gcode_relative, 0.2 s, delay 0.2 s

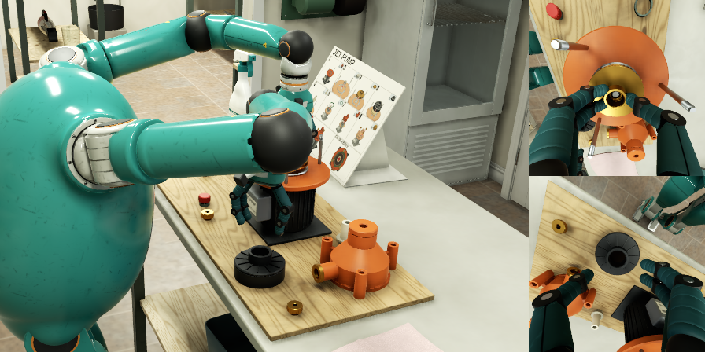R 315 -219 137, 0 0 -100, -52 85 0, 66, tips 0 -42 146, 12 41 147, -12 41 147. L 463 -42 197, 0 1 -100, 99 -12 0, 21, tips 0 19 144, 12 -19 145, -12 -19 146. Base. Camera -228 -1359 813, 39 82 -42, 91 -42 4

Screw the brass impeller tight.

T1 G91 G1 X0.0 Y0.0 Z0.0 A0.0 B0.0 C0.0 S65.3
T2 G91 G1 X-1.0 Y-0.1 Z0.1 A0.0 B0.1 C-24.2 S6.4
